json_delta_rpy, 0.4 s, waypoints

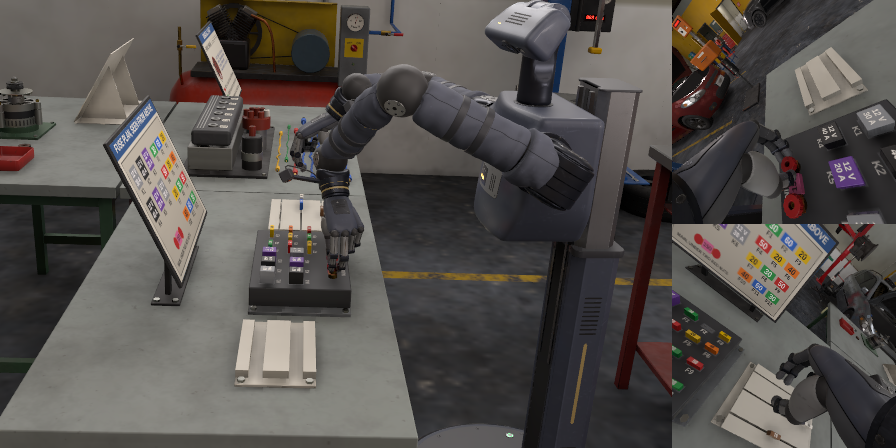R 480 -320 983, 0 0 -100, 100 -7 0, 23, tips 14 28 124, 24 66 125, 6 65 125, -10 40 66, -22 39 60. L 460 56 883, 1 0 -100, 19 -98 0, 17, tips 15 -31 124, 24 -62 125, 6 -62 125, -10 -41 58, -21 -40 52. Base. Camera 657 1616 1554, -12 -93 -35, -99 11 5

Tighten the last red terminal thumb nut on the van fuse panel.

{"right": {"position": {"x": 0.1, "y": 0.4, "z": 0.1}, "grip": 0.23, "thumb": {"thumb_x": 0.1, "thumb_y": 0.0, "thumb_z": 0.0}, "index": {"index_x": 0.0, "index_y": 0.1, "index_z": 0.0}, "middle": {"middle_x": 0.0, "middle_y": 0.1, "middle_z": 0.0}, "ring": {"ring_x": 0.0, "ring_y": 0.0, "ring_z": 0.1}, "little": {"little_x": 0.0, "little_y": -0.2, "little_z": -0.8}}, "left": {"position": {"x": 0.4, "y": 1.8, "z": -1.0}, "rotation": {"roll": 0.1, "pitch": 0.3, "yaw": -25.5}, "grip": 0.01, "thumb": {"thumb_x": 1.9, "thumb_y": -17.0, "thumb_z": -5.1}, "index": {"index_x": -0.8, "index_y": 5.6, "index_z": -1.4}, "middle": {"middle_x": -0.3, "middle_y": 7.7, "middle_z": -3.2}, "ring": {"ring_x": -0.5, "ring_y": -1.2, "ring_z": -1.3}, "little": {"little_x": 0.1, "little_y": -0.8, "little_z": -0.8}}, "base": {"forward": -0.1, "left": 0.0, "turn_left": 0.0}}
